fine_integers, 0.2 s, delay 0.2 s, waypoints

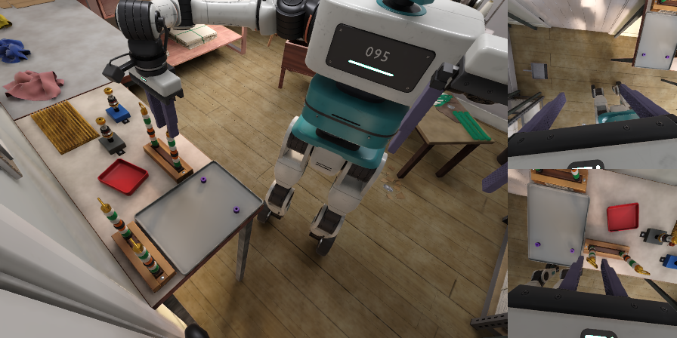R 413 -394 199, 0 0 -100, -20 -98 0, 41. L 380 159 393, 0 0 -100, 0 -100 0, 128. Base. Camera 742 9 667, -56 -25 -79, -49 87 8
41315,-39358,19901,-31249,3138,-32,4075,37987,15912,39341,31412,18,4,12800,0,0,0

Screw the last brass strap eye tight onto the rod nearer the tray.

41335,-39385,19910,-29551,-10642,-8,4163,38018,15901,39305,31412,17,4,12800,-9,0,0
